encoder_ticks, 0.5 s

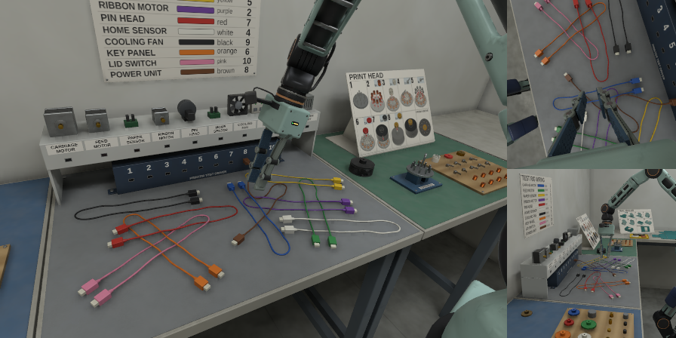R joints 23 40 -4 96 27 52 -121, 524 -143 911, 8 31 -95, 97 -24 1, 26. Torso joints 372. Base. Camera 86 258 1263, 66 -58 -49, -63 -77 6
2310,2499,2001,3141,2358,2635,670,26,372,0,0,2048

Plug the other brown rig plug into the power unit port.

2249,2475,2039,3193,2250,2647,495,26,371,0,0,2048
